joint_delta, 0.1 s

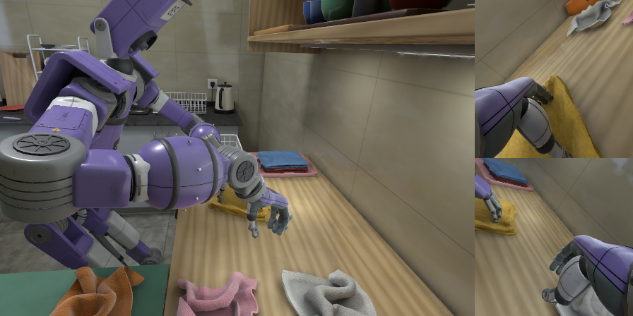R joints 80 83 -65 115 79 -45 4, 465 -309 123, 0 0 -100, 88 48 0, 35, tips 15 22 124, 21 72 125, 4 72 125, -12 72 121. L joints 72 28 -78 118 18 -78 60, 424 -29 21, 1 -1 -100, -91 42 -2, 96, tips 14 8 123, 21 -105 124, 4 -106 126, -13 -107 122. Torso joints 427. Base. Camera 333 -838 528, 11 92 -38, 99 -10 4

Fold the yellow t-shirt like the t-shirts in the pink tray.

R500499500499500500500501t500499500i500500499 L486464511481468434555500t503500500i500500500m499500500r500500500 B500500500
